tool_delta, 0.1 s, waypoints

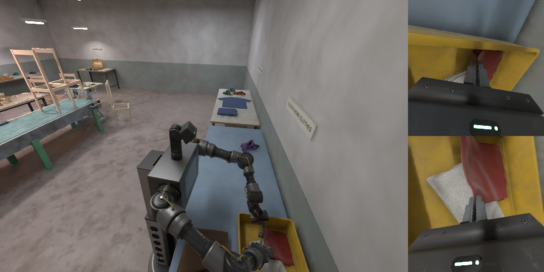R 394 1096 522, 49 78 39, 87 -48 -13, 4. L 433 1106 697, 48 87 -7, 86 -48 -13, 4. Base. Camera 1180, 1 50 86, 100 -2 0

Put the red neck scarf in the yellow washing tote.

R499488502496503498502 L500486502499500500496 B500500500
